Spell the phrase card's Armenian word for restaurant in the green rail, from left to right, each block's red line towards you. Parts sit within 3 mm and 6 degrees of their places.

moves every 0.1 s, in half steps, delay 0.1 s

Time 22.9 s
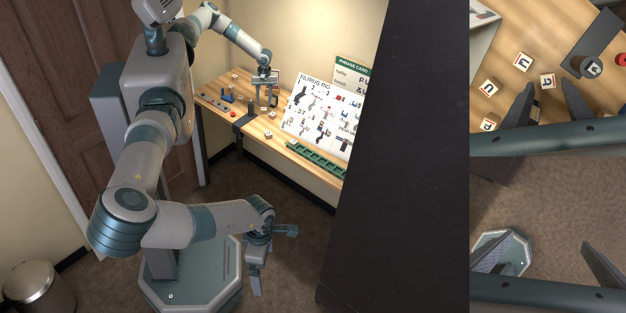C544 R505743377507600498472500404128e439629342 L525799649500600491400500502050e458680668

L497544500
L497532500e516514493
L499518499
L500508500501498499460
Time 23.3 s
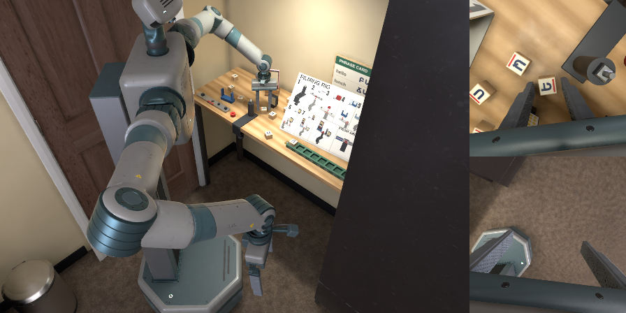C544 R505743377507600498472500404128e439629342 L525806649500600491400500502050e460684666

L499502499500498500460
L497500500500500500469
hold
L497496500
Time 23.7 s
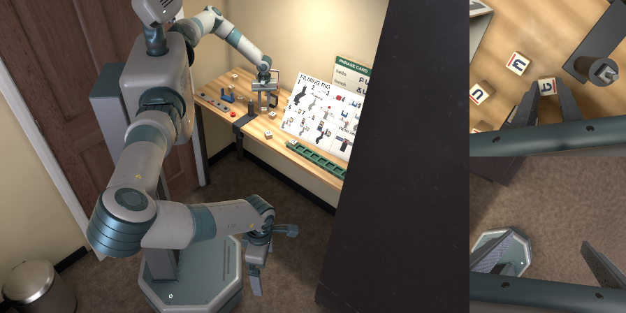C544 R505743377507600498472500404128e439629342 L525807649500600491400500501031e461685666

L499480499
L499456496500498500500
L503426483500494500500
L507406465500488500500
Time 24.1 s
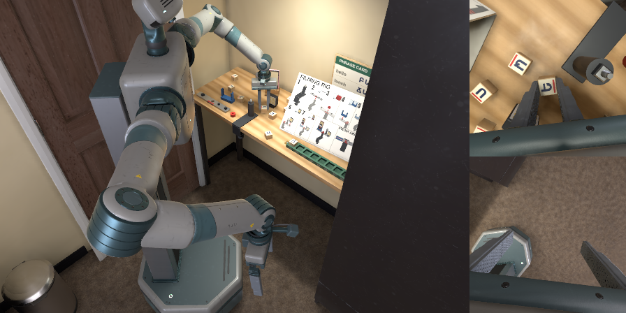C544 R505743377507600498472500404128e439629342 L525804649500600491400500502031e460683667

L517406424500480500500
L525420388500472500500
L532450359499466501500
L538474348499462501500
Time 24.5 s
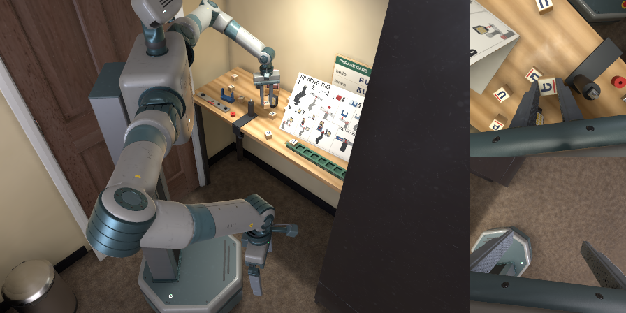C544 R505743377507600498472500404128e439629342 L528788635501600492401500489031e458678668

L546492345499458501500
L556498346499456499500e587562457
L567498352499454499500
L576498355499456499500
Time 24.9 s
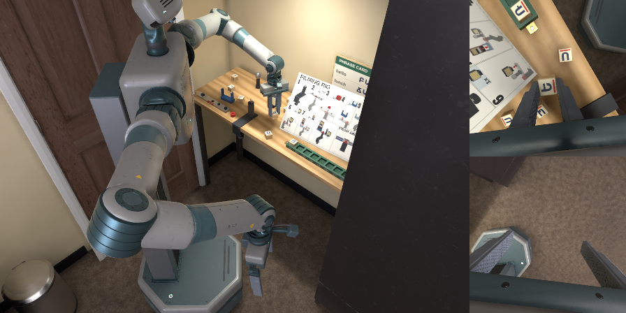C544 R505743377507600498472500404128e439629342 L535787612502600492405500468031e469686663

L586498362500456500500
L591502368500460500500
L593514378500464500500
L587530389500468497500
